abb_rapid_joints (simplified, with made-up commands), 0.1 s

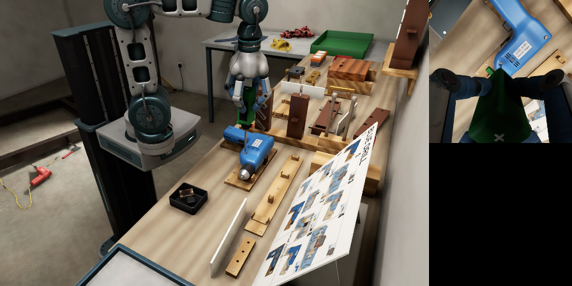R joints 29 -76 -10 112 -3 78 43, 392 124 247, -1 0 -100, 99 11 -1, 34, tips 0 -27 156, 26 0 156, 0 26 157, -27 0 156. Torso joints 575. Base. Camera 802 -538 624, -53 65 -55, 79 61 -3
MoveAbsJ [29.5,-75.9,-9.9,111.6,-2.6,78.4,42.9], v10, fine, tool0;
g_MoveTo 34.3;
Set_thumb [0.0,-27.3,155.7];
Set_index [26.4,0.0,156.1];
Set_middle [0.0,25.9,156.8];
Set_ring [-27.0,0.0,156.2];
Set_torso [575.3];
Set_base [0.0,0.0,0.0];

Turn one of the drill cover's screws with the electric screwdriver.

MoveAbsJ [29.7,-76.2,-9.5,113.1,-2.3,76.5,42.6], v60, fine, tool0;
g_MoveTo 19.2;
Set_thumb [0.0,10.5,130.8];
Set_index [-25.3,0.0,111.1];
Set_middle [0.0,-27.5,108.6];
Set_ring [25.7,0.0,110.2];
Set_base [0.1,0.0,0.0];
